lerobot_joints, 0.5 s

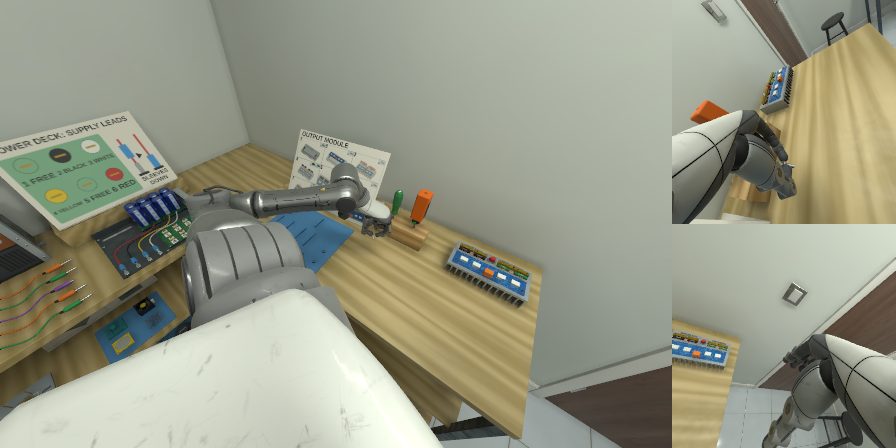R joints 95 49 -59 108 -108 96 -104, 560 -47 405, 0 0 -100, 100 0 0, 104, tips 9 -10 133, 25 112 135, 7 113 135, -11 113 131. L joints -19 64 9 131 64 -61 -8, 433 465 109, 3 9 -100, -84 55 3, 0, tips 18 -39 122, 19 -61 124, 6 -47 78, -11 -44 69. Torso joints 758. Base. Head 63 45. Camera 91 75 660, 32 63 -70, 89 -46 0
{"right_j1.pos": 94.5, "right_j2.pos": 49.3, "right_j3.pos": -58.6, "right_j4.pos": 108.3, "right_j5.pos": -108.5, "right_j6.pos": 96.3, "right_j7.pos": -104.0, "right_grip.pos": 100, "right_thumb_x.pos": 8.8, "right_thumb_y.pos": -9.9, "right_thumb_z.pos": 133.1, "right_index_x.pos": 24.9, "right_index_y.pos": 112.2, "right_index_z.pos": 134.9, "right_middle_x.pos": 6.5, "right_middle_y.pos": 112.7, "right_middle_z.pos": 135.3, "right_ring_x.pos": -11.4, "right_ring_y.pos": 113.1, "right_ring_z.pos": 131.4, "left_j1.pos": -19.4, "left_j2.pos": 64.2, "left_j3.pos": 9.1, "left_j4.pos": 130.7, "left_j5.pos": 64.3, "left_j6.pos": -61.2, "left_j7.pos": -7.8, "left_grip.pos": 0, "left_thumb_x.pos": 17.7, "left_thumb_y.pos": -38.6, "left_thumb_z.pos": 121.8, "left_index_x.pos": 19.4, "left_index_y.pos": -61.2, "left_index_z.pos": 123.9, "left_middle_x.pos": 6.5, "left_middle_y.pos": -46.6, "left_middle_z.pos": 78.2, "left_ring_x.pos": -10.9, "left_ring_y.pos": -43.7, "left_ring_z.pos": 69.5, "t1.pos": 758.1, "forward.pos": 0.0, "left.pos": 0.0, "turn_left.pos": 0.0, "pan.pos": 62.9, "tilt.pos": 44.6}

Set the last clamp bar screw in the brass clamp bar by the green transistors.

{"right_j1.pos": 94.5, "right_j2.pos": 49.3, "right_j3.pos": -58.6, "right_j4.pos": 108.3, "right_j5.pos": -108.4, "right_j6.pos": 96.3, "right_j7.pos": -103.9, "right_grip.pos": 100, "right_thumb_x.pos": 8.8, "right_thumb_y.pos": -9.9, "right_thumb_z.pos": 133.1, "right_index_x.pos": 24.9, "right_index_y.pos": 112.2, "right_index_z.pos": 134.9, "right_middle_x.pos": 6.5, "right_middle_y.pos": 112.7, "right_middle_z.pos": 135.4, "right_ring_x.pos": -11.4, "right_ring_y.pos": 113.1, "right_ring_z.pos": 131.4, "left_j1.pos": 2.0, "left_j2.pos": 53.6, "left_j3.pos": -10.6, "left_j4.pos": 130.1, "left_j5.pos": 37.0, "left_j6.pos": -75.1, "left_j7.pos": 17.8, "left_grip.pos": 0, "left_thumb_x.pos": 17.8, "left_thumb_y.pos": -39.0, "left_thumb_z.pos": 121.3, "left_index_x.pos": 19.4, "left_index_y.pos": -60.4, "left_index_z.pos": 123.4, "left_middle_x.pos": 6.4, "left_middle_y.pos": -46.5, "left_middle_z.pos": 78.8, "left_ring_x.pos": -10.9, "left_ring_y.pos": -43.7, "left_ring_z.pos": 69.4, "t1.pos": 758.3, "forward.pos": 0.0, "left.pos": 0.0, "turn_left.pos": 0.0, "pan.pos": 62.8, "tilt.pos": 44.6}
